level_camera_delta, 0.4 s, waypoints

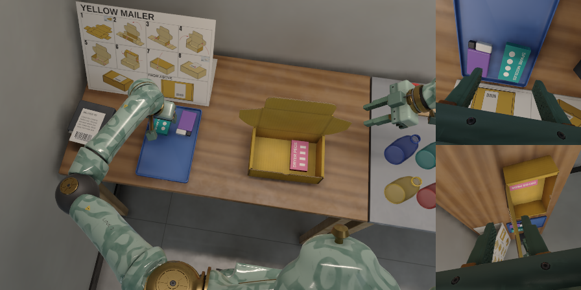R 422 949 455, -61 79 6, -12 -1 -99, 38. L -165 1065 502, 4 98 20, -98 0 21, 75. Base. Camera 1179, 1 93 36, 100 -1 0

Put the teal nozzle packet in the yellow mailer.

R500500500 L487500506501501500500 B500500500
